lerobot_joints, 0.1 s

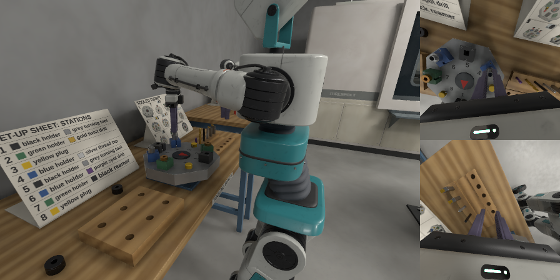R joints 105 80 -98 121 -84 95 -13, 362 -360 192, 0 0 -100, -81 59 0, 30. L joints 97 -14 -99 47 -78 87 -96, 513 -101 167, 0 0 -100, 42 -91 0, 16. Torso joints 380. Base. Camera -45 691 472, 40 -85 -35, -90 -43 2
{"right_j1.pos": 105.4, "right_j2.pos": 79.6, "right_j3.pos": -97.6, "right_j4.pos": 120.7, "right_j5.pos": -83.8, "right_j6.pos": 95.0, "right_j7.pos": -12.9, "right_grip.pos": 23, "left_j1.pos": 96.8, "left_j2.pos": -13.7, "left_j3.pos": -98.8, "left_j4.pos": 46.9, "left_j5.pos": -78.2, "left_j6.pos": 86.8, "left_j7.pos": -95.7, "left_grip.pos": 13, "t1.pos": 380.4, "forward.pos": 0.0, "left.pos": 0.0, "turn_left.pos": 0.0}

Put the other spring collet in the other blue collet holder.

{"right_j1.pos": 105.4, "right_j2.pos": 79.5, "right_j3.pos": -97.6, "right_j4.pos": 120.6, "right_j5.pos": -83.8, "right_j6.pos": 95.0, "right_j7.pos": -12.9, "right_grip.pos": 23, "left_j1.pos": 96.2, "left_j2.pos": -13.9, "left_j3.pos": -99.1, "left_j4.pos": 46.5, "left_j5.pos": -78.5, "left_j6.pos": 86.3, "left_j7.pos": -95.9, "left_grip.pos": 0, "t1.pos": 380.4, "forward.pos": 0.0, "left.pos": 0.0, "turn_left.pos": 0.0}
